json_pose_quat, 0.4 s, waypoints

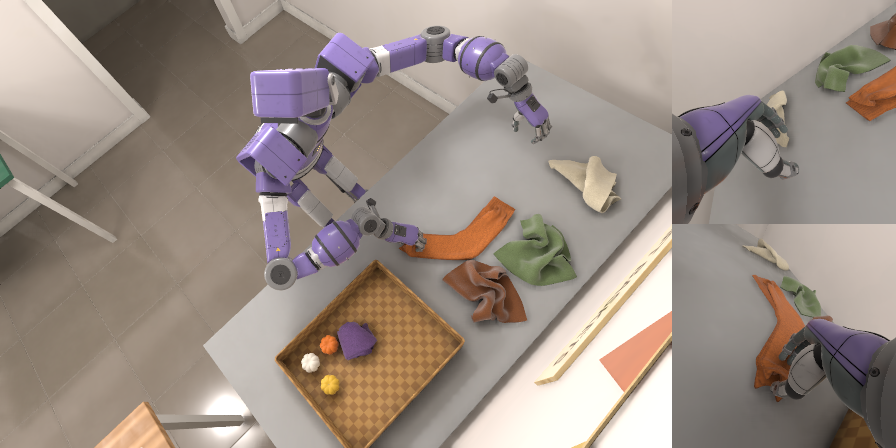R 455 -93 27, 8 4 -100, 88 47 9, 37, tips 14 21 124, 21 73 126, 4 73 125, -13 74 122. L 607 364 152, 0 0 -100, -99 17 0, 52, tips 14 -13 124, 21 -80 125, 4 -80 126, -13 -81 122. Base. Camera 760 -518 1311, -39 24 -89, 80 57 -19
{"right": {"position": [0.455, -0.093, 0.027], "rotation": [0.023, 0.515, 0.856, 0.039], "gripper": 0.037, "thumb": [0.014, 0.021, 0.124], "index": [0.021, 0.073, 0.126], "middle": [0.004, 0.073, 0.125], "ring": [-0.013, 0.074, 0.122]}, "left": {"position": [0.607, 0.364, 0.152], "rotation": [0.000, -0.645, 0.764, 0.000], "gripper": 0.052, "thumb": [0.014, -0.013, 0.124], "index": [0.021, -0.080, 0.125], "middle": [0.004, -0.080, 0.126], "ring": [-0.013, -0.081, 0.122]}, "base": [0.000, 0.000, 0.000]}

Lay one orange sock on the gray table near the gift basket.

{"right": {"position": [0.452, -0.095, 0.019], "rotation": [0.036, 0.514, 0.855, 0.059], "gripper": 0.045, "thumb": [0.015, 0.017, 0.124], "index": [0.021, 0.076, 0.126], "middle": [0.004, 0.078, 0.125], "ring": [-0.013, 0.078, 0.122]}, "left": {"thumb": [0.015, -0.014, 0.124], "ring": [-0.013, -0.080, 0.122]}}
